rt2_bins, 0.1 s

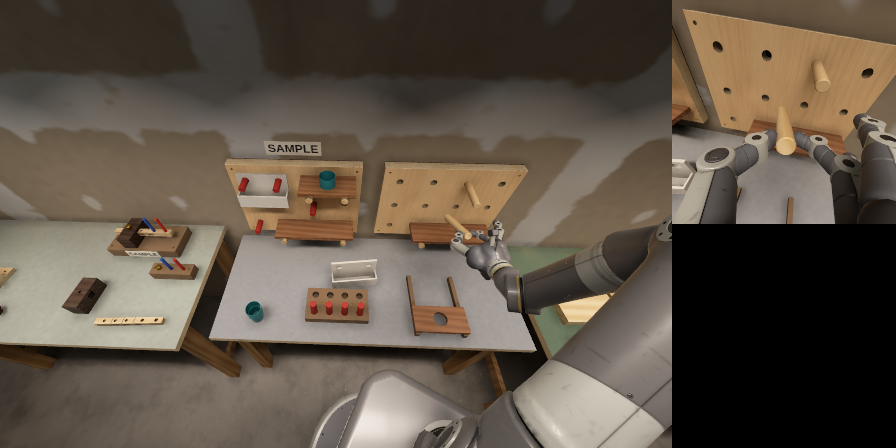R 676 56 358, 80 47 -37, 53 -84 8, 17, tips 0 -20 175, 30 99 175, 0 21 177, -30 95 176. Base. Head 28 50. Camera 8 192 1044, 57 30 -77, 47 -88 0

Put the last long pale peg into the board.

0 138 113 133 134 121 125 250 128 128 128 128 128 128 128 128 128 128 128 128 128 128 128 128 128
